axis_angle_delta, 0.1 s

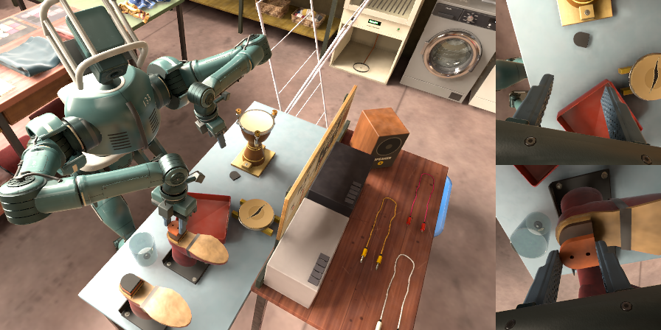R 440 -124 878, 3 -15 -99, 98 21 0, 39. L 301 185 899, 5 23 -97, 98 -20 0, 55. Base. Camera 885 -382 1697, -41 52 -75, 75 66 4

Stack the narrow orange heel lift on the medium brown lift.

right position: 0.1 0.1 -0.4; rotation: -0.54 0.83 -0.13 0.1; gripper: 2.6
left position: 0.0 0.0 0.0
base: 0.0 0.0 0.0
